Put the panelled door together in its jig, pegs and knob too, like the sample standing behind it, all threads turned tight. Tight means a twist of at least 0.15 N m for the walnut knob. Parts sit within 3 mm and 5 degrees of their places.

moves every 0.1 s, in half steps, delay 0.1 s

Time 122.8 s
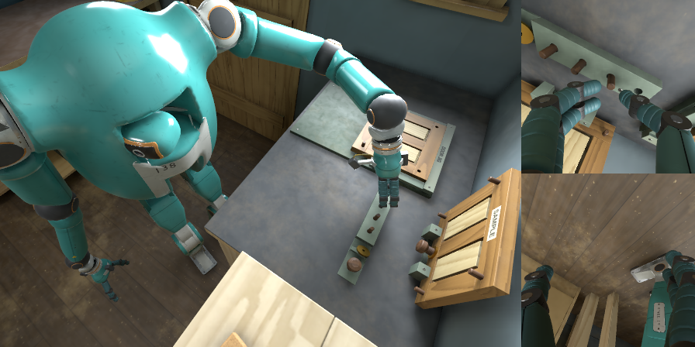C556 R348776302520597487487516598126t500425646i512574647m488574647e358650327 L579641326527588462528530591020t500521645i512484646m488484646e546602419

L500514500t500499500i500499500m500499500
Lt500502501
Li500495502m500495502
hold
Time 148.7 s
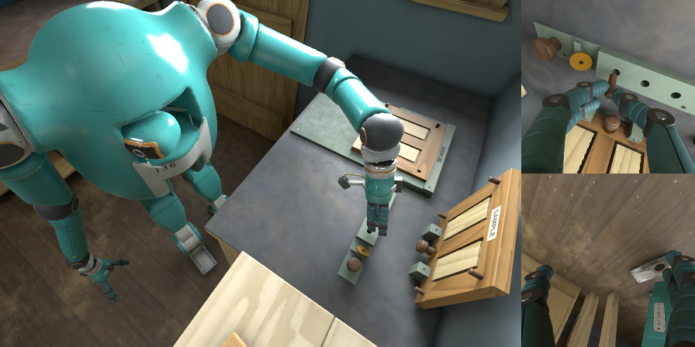C556 R348776302520597487487516598126t500425646i512574647m488574647e358650327 L569636308521588458541531586006t500511648i512493646m488483647e547604404

L545484548500490500500
L560488562500484500500
L567490568500478500500
L569494570500476500500
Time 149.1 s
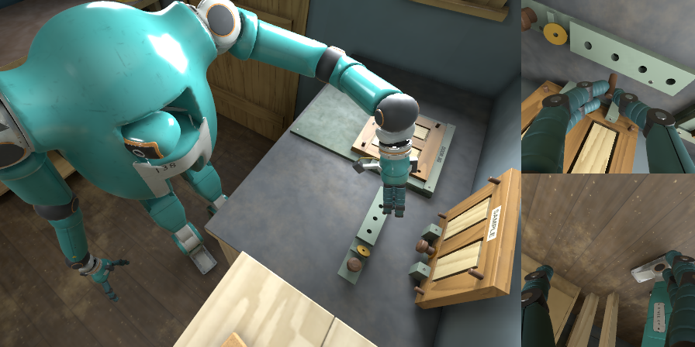C556 R348776302520597487487516598126t500425646i512574647m488574647e358650327 L581633320526588460531531590006t500511648i512493646m488483647e548601413

L569496570500474500500
L569494570500474500500
L570494571501474499500
L570496571501476499500
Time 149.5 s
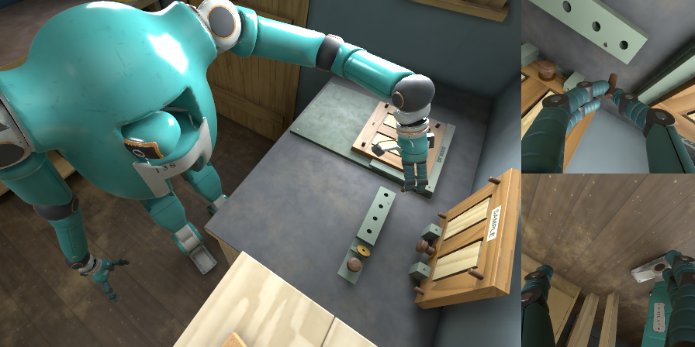C556 R348776302520597487487516598126t500425646i512574647m488574647e358650327 L595631334532588465516531594006t500511648i512493646m488483647e547599420

L566502567500482500500
L560508559500488500500
L547512547500492500500
L531512531
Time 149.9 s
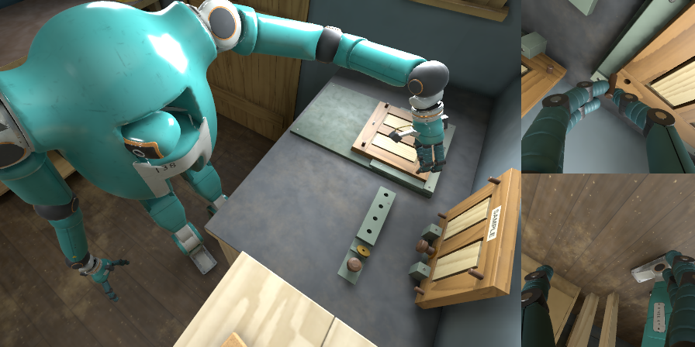C556 R348776302520597487487516598126t500425646i512574647m488574647e358650327 L610633348536588469504531595006t500511648i512493646m488483647e547596426

L516508515
L504502504
hold
hold
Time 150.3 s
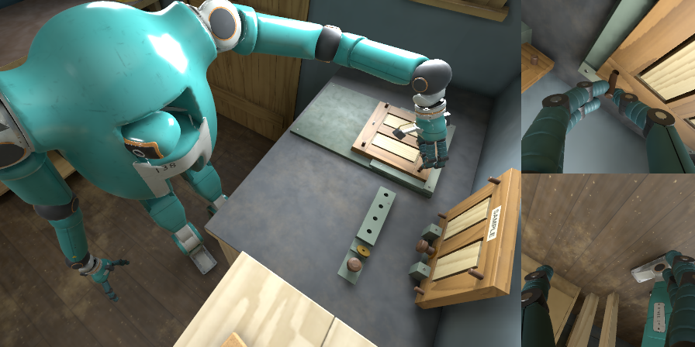C556 R348776302520597487487516598126t500425646i512574647m488574647e358650327 L612634350536588469504531595006t500511648i512493646m488483647e547596427

L499502499505500494500
L496502496510500490500
L496500493512500487500
L496500493512500487500
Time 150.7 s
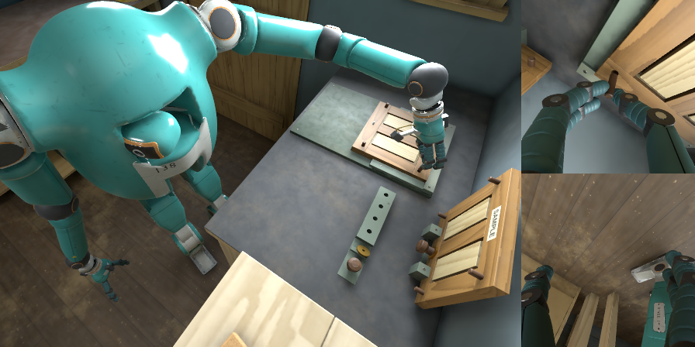C556 R348776302520597487487516598126t500425646i512574647m488574647e358650327 L612634350542587475505525597006t500511648i512493646m488483647e547596426

L497500494511500488500
L497500497510500490500
L497500497
hold
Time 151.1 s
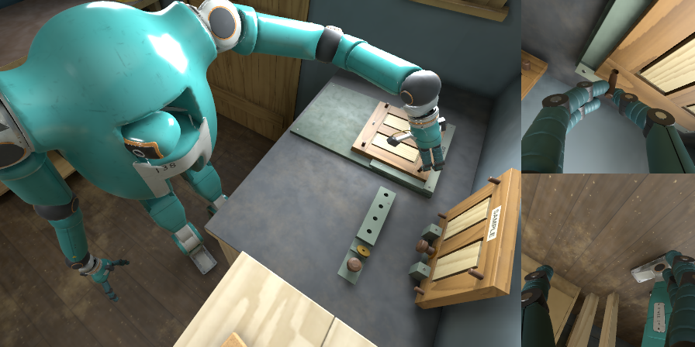C556 R348776302520597487487516598126t500425646i512574647m488574647e358650327 L611634349548585480507519598006t500511648i512493646m488483647e547596425

hold
hold
L501506501
L501512501
L499516501
